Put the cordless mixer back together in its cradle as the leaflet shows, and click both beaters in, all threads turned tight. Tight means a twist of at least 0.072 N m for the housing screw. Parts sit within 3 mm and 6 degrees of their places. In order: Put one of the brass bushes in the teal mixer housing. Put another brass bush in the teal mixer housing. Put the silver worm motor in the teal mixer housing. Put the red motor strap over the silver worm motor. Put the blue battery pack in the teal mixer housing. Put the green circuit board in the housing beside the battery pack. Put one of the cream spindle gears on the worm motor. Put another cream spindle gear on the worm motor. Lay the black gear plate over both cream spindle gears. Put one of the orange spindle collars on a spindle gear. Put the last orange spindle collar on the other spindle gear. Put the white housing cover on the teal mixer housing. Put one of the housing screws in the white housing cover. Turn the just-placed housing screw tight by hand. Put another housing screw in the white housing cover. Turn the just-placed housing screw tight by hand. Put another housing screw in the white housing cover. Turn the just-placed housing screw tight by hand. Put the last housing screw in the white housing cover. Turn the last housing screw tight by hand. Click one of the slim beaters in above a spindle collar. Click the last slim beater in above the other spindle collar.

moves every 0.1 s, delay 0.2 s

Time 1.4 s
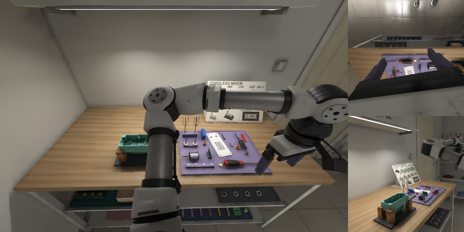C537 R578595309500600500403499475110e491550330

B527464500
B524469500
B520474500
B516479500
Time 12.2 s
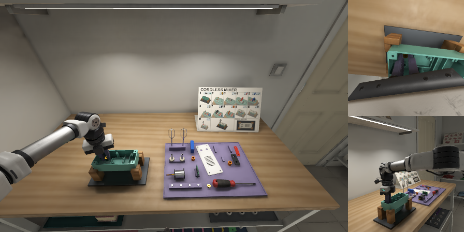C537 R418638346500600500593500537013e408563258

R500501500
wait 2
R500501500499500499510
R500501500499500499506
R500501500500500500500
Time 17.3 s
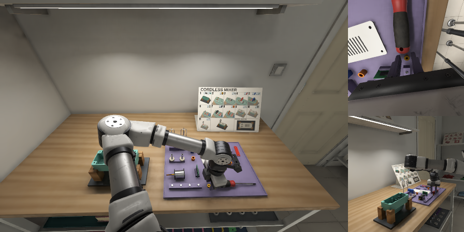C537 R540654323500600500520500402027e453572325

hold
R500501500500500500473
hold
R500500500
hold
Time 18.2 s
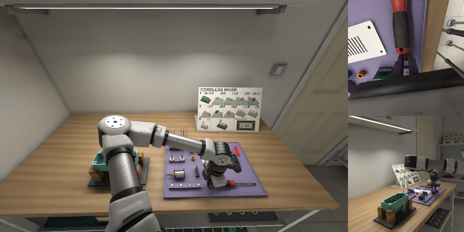C537 R540655323500600500520500402013e453572325

R494491500500499500500
R486481499500497500500
R468476498499494500500
R452476498499491501500
R441478498499488502500
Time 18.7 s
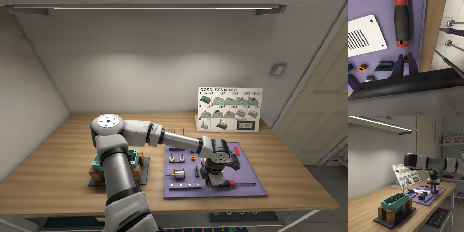C537 R533648323500600499524499403013e446568320

R436480497499486502500
R434481497499484502500
R434482498499483502500
R435483501499483503500
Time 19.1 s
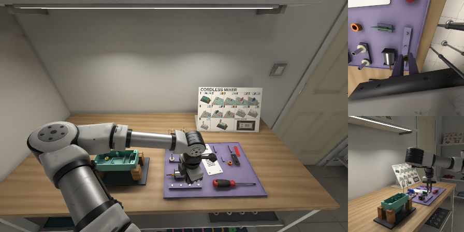C537 R511640322499600498541499409013e429562304

R436483504498483503500
R435483507498482503500
R435483509499481502500
R436483512499482502500
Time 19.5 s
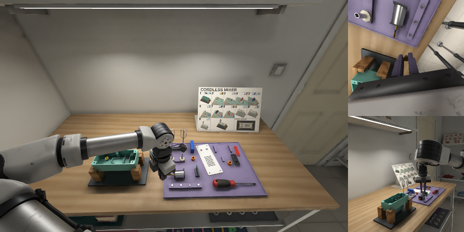C537 R480632323496600496565499424013e413555271

R437483514498482502500e495497469
R438483516498483502500
R438484518498484502500
R438486520499485502500
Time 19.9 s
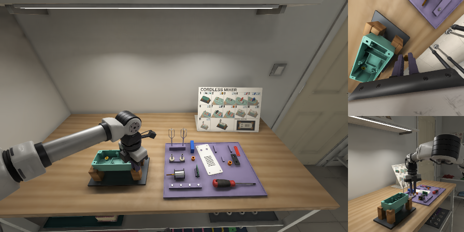C537 R456625327496600492581499441013e410553259

R438490521499485501500
R440500520499487501500
R446512518499489501500
R465526512499493501500
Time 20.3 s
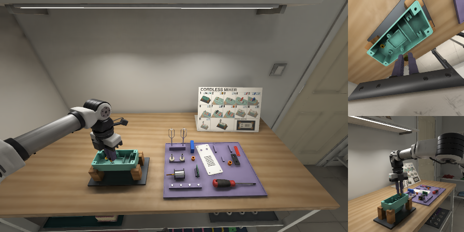C537 R427621337497599489593499463013e410553255

R486533506
R499529502
R501518501
R501509500
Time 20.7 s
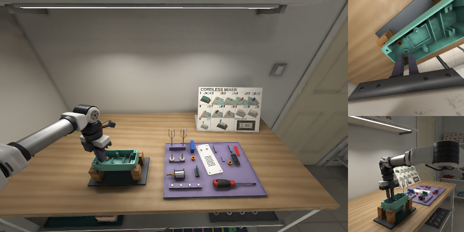C537 R418631339497599488595499469013e409558258

R501503500
hold
hold
R500501500
R500503501
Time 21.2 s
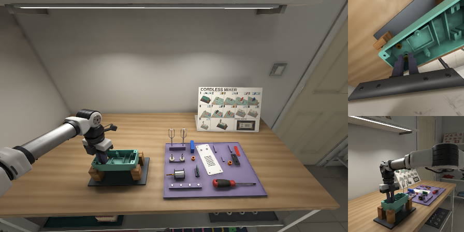C537 R418634339497599488595499468013e408561258

R500503501
R500503500
R500502500
hold
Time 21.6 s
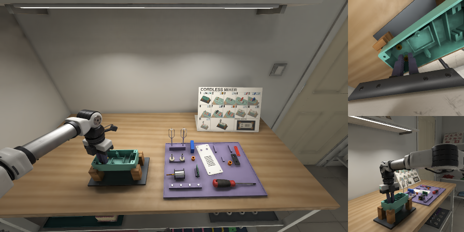C537 R418635340497599488595499468013e408561259

R500500501501500500500
R500501501502500500500
R500501500504500499500
R500502499507500498500
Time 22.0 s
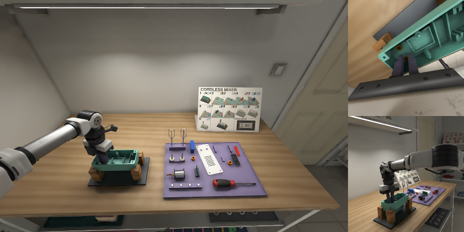C537 R418636340497599489595500468013e408561259

R500503499508500497500
R500503499506500497500
R500503500
R499504500501500500500
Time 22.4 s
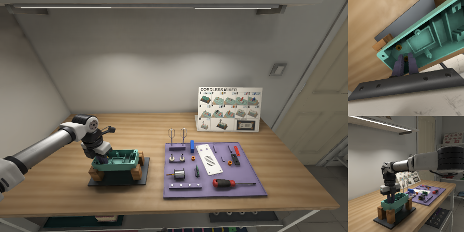C537 R418637340500600498595500468013e407563253

R499504500
hold
R500501500
hold
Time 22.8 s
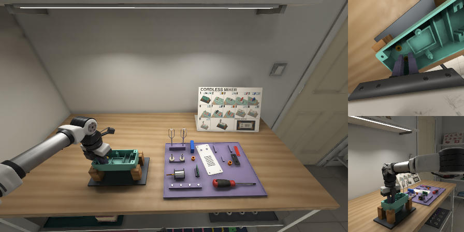C537 R418638340500600500595500468013e407565251

hold
R500501500500500500510
R500501500500500500506
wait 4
R500494500
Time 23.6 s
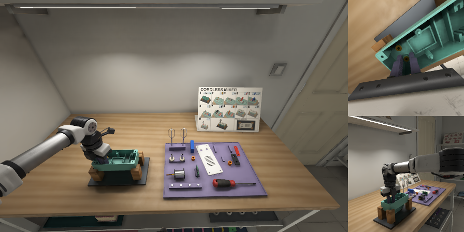C537 R418638339500600500595500468019e407565251

R500483500
R500475500
R501473500
R500479500
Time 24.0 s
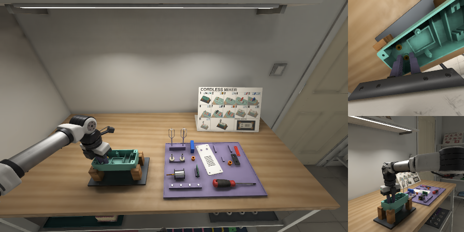C537 R418635339500600500595500468019e407563251

R500489500
hold
hold
hold
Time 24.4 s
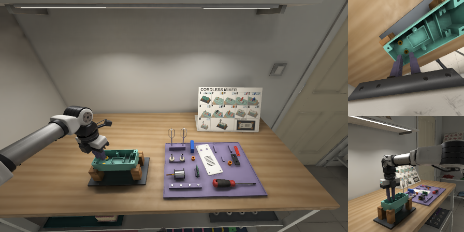C537 R418626340500600500595500468019e408559251

R511496499500499500540
R524491498500498500540
R543492498500496500540
R557496498500494500535
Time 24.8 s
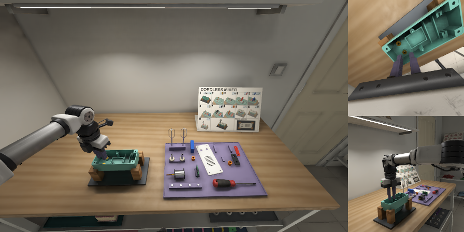C537 R421625339500600500595500469020e408558251

R566501497500492500500
R568504496500491500500
R569505497500490499500
R568506497500490499500
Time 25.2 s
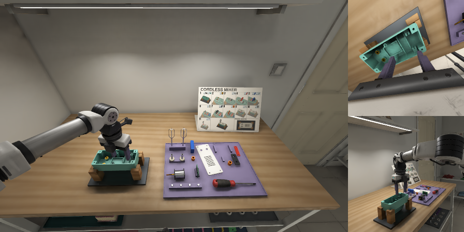C537 R449624338500600500598500480063e411552258

R568507497500490500500e507508541
R568509496500490500500e509516547
R568514497500490499500
R565519497500491499500
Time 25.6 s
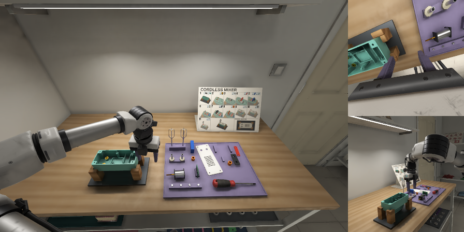C537 R478628337499600500600501495062e414554275

R557527498500492499500
R547534498500493499500
R529533499500495500500
R513526499
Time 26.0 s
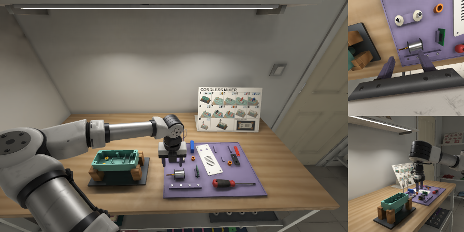C537 R502639336500600499600500507062e424557296

R503514500
hold
hold
R500500500
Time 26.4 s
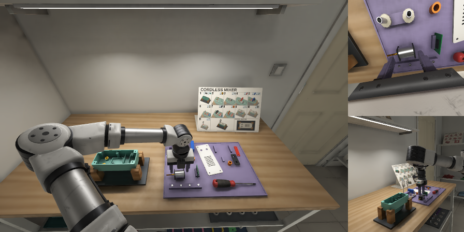C537 R505646336500600499600501509062e427560301

R500501500
R500507500500500499500
R501513500
R501514500
R501511500
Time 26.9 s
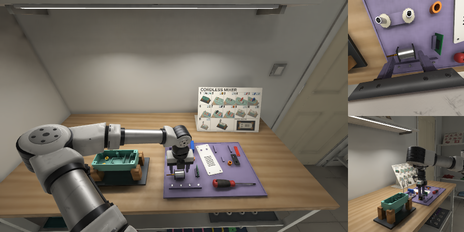C537 R505648336501600499600500509062e427561301

hold
hold
hold
R500500500500500500460
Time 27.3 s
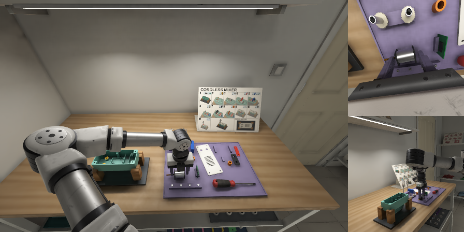C537 R506651336501600499600499509062e427563302

R500500500500500500460
R500500500500500500460
hold
R500500500500500500460
R500500500500500500490
R500500500500500500490
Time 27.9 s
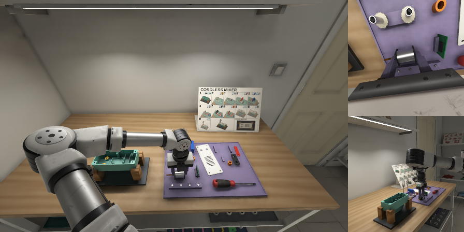C537 R506651336501600499600499509050e427563302

R500500500500500500490
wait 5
R500489500
R498476500
R490459501
R480448501500501500500e487478472
R465448503
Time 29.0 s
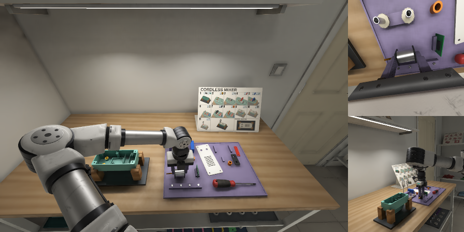C537 R505647335501600499600499509050e427561300

R451456505500501500500
R441466506500501500500
R436474506500502501500
R433481507499502501500
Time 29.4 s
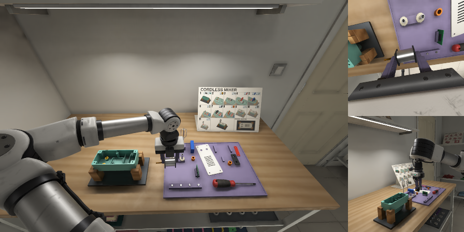C537 R489624337501600500600499507050e417552279

R432486507
R431490507500501500500
R431493507
R432501507500502501500
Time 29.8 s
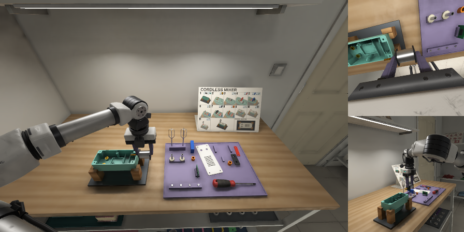C537 R464617340501600499600499505050e412552266

R437511507
R457525505
R479535503
R495532502
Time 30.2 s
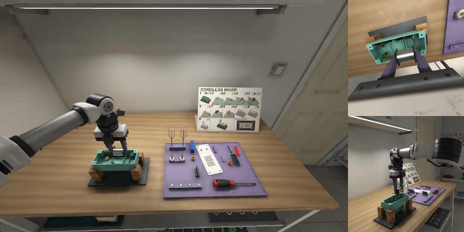C537 R436618342501600499600499503050e409557257

R500521501
R501509500
hold
hold
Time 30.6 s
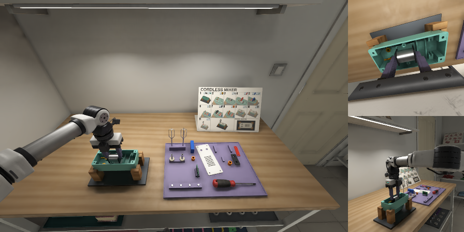C537 R431631343500600499600500503050e408563256

hold
R501500500
R500502500
R500503500
R500503500
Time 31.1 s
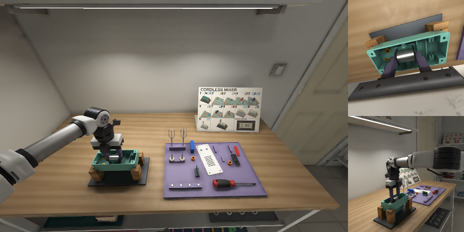C537 R431631343500600499600500503050e408563257

R500503500
R500504500
R500505500
R500505500
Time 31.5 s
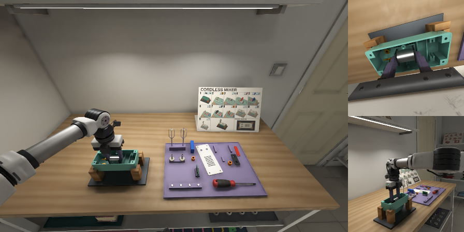C537 R431633343500600499600500503050e407564257

R500503500
R500501500
hold
hold
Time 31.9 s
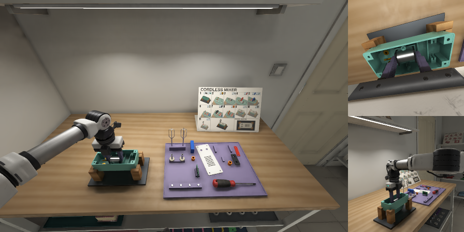C537 R431634343500600499600500503050e407565257

R500501500500500500510
R500501500500500500506
hold
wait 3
R500496500
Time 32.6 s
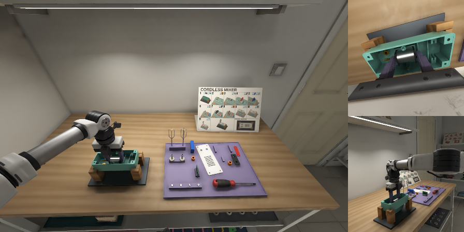C537 R431635343500600499600500503056e407565257

R500488500
R500483500
R500481500
R500486500
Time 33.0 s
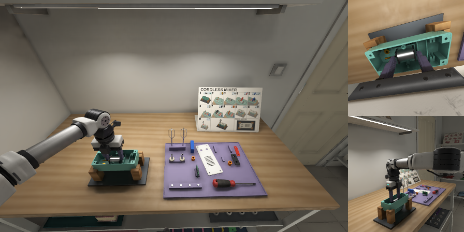C537 R431631343500600499600500503056e407564257

R500493500
hold
hold
R509496502500500499475
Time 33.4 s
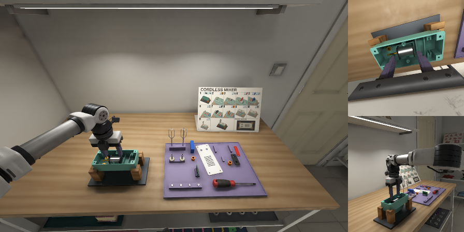C537 R431627343500600499600500503056e408561256

R520492504e501500508
R537493507500501500500
R550498510
R559502512500501500500
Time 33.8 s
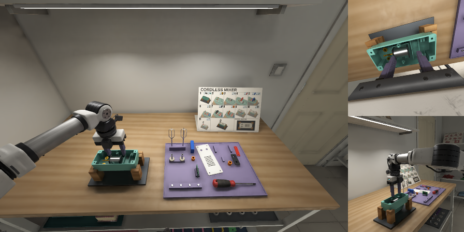C537 R439625345501600500600499503047e409561260

R563505512500501500500
R564506511500501500500
R564507512500501500500
R563508512500502500500
